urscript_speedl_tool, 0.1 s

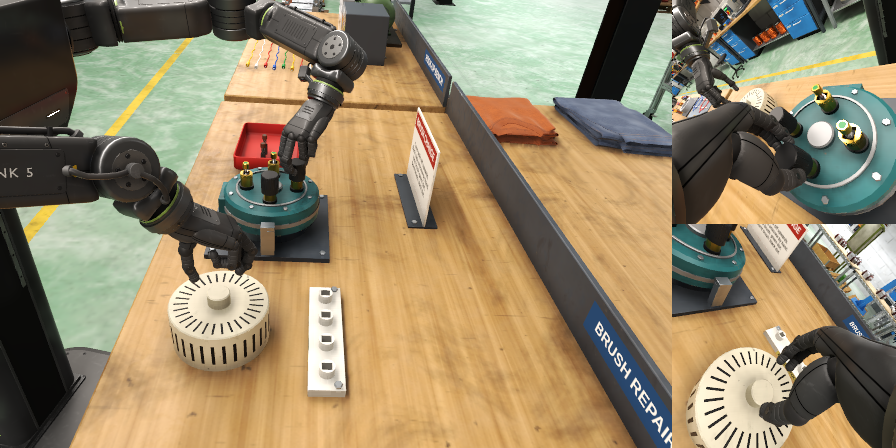R -130 436 516, 0 100 0, 91 0 41, 46, tips 12 10 104, 20 68 105, 6 69 105, -9 33 56, -18 32 50. L -40 417 799, 0 100 0, 59 0 81, 26, tips 14 -20 105, 20 -58 106, 5 -58 106, -9 -36 47, -18 -35 43. Base. Camera 1435, 4 56 83, 100 -7 0

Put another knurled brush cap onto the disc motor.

speedl(in_tool([0.000, 0.000, 0.000, 0.00, 0.00, 0.00]), a=5) # right
rq_move(111) # right
set_thumb([0.000, 0.000, 0.000]) # right
set_index([0.000, 0.000, 0.000]) # right
set_middle([0.000, 0.000, 0.000]) # right
set_ring([0.000, 0.000, 0.000]) # right
set_little([0.000, 0.000, 0.000]) # right
speedl(in_tool([0.002, -0.001, 0.003, -0.03, -0.03, -1.36]), a=5) # left
rq_move(162) # left
set_thumb([-0.003, 0.011, 0.001]) # left
set_index([0.000, -0.013, 0.001]) # left
set_middle([0.000, -0.011, 0.001]) # left
set_ring([0.000, 0.000, 0.000]) # left
set_little([0.000, 0.000, 0.000]) # left
set_base([0.000, 0.000, 0.00])
